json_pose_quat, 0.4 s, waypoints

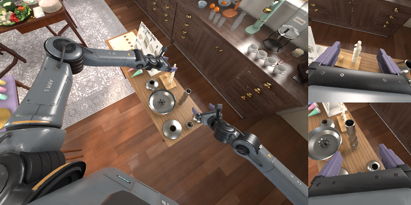R 518 -158 1083, 66 37 -65, 58 -80 13, 94. L 728 136 1108, 69 -44 -58, -53 -85 0, 94. Head 25 69. Camera 211 24 1698, 33 15 -93, 42 -91 0
{"right": {"position": [0.518, -0.158, 1.083], "rotation": [0.071, -0.855, -0.306, -0.412], "gripper": 0.094}, "left": {"position": [0.728, 0.136, 1.108], "rotation": [0.128, 0.853, -0.245, 0.442], "gripper": 0.094}, "head": [0.434, 1.200]}

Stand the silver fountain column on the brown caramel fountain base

{"right": {"position": [0.573, -0.084, 1.065], "rotation": [0.120, -0.856, -0.232, -0.445]}, "left": {"position": [0.726, 0.136, 1.108], "rotation": [0.127, 0.854, -0.241, 0.443]}}
